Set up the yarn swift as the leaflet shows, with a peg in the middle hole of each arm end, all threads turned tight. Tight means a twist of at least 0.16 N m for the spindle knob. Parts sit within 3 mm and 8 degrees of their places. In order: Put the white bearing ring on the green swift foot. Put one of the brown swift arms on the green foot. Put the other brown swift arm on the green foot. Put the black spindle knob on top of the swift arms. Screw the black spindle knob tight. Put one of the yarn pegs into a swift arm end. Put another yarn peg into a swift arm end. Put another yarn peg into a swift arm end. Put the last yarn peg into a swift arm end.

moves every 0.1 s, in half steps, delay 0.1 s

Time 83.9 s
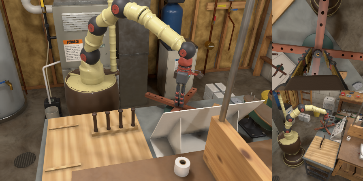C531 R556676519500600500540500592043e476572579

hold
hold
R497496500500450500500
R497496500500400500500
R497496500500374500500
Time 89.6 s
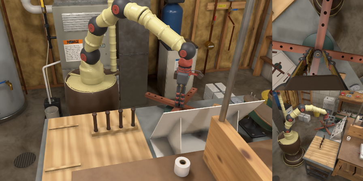C531 R556676519500600500538500593043e476572579

hold
R499498501500500500500
hold
hold
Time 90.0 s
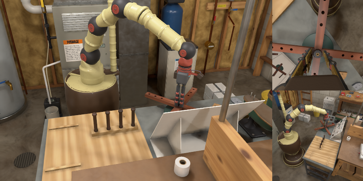C531 R556676519500600500540500592043e476572579

hold
R496494501500502500500
R496496501500496500500
R497496500500458500500
R497496500500414500500
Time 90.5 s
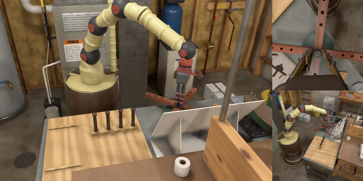C531 R556676520500600500539500592043e476572579

R497496500500388500500
R497496500500384500500
R499496501500384500500
R499496501500382500500
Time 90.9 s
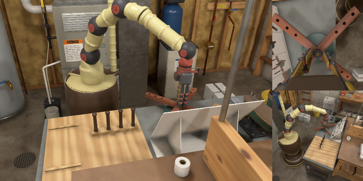C531 R556676519500600500472500596043e476572579

R496496501500382500500
R496496501500382500500
R497496500500384500500
R497496500500384500500
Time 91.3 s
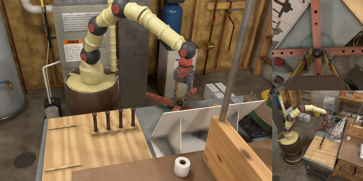C531 R556676519500600499410500544043e476572579

R497498500500384500500
R497496500501382501500
R497496500501382501500
R499496501500384500500
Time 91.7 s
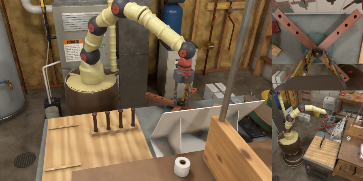C531 R556676519500600500407500464043e476572579

R499496501500384500500
R496496501500382500500
R497496500500382500500
R497498500500384500500
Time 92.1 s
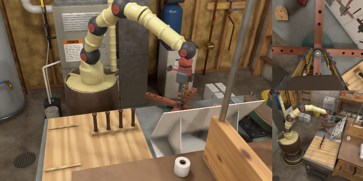C531 R556676519500600500463500407043e476572579

R499496501500384500500
R499496501500384500500
R497496500500382500500
R497496500500382500485
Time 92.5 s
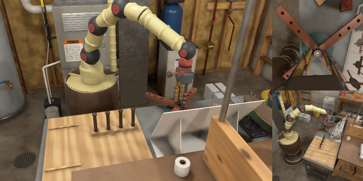C531 R556676519500600500543500410043e476572579

R496496501500384500500
R496496501500398500500
R497496500500474500500
R499496501500560500500
